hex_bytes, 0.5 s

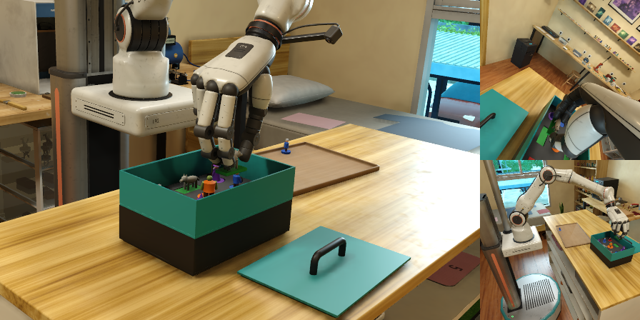R 8 294 950, -2 100 -5, -63 -6 -77, 33, tips 21 39 176, 34 93 178, 9 94 178, -14 59 86, -31 57 78. Base. Camera 1314, 2 31 95, 100 -6 0

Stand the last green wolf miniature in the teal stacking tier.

7D3799A2576D909750C66800800800800800800800800800800800800800800800800800800
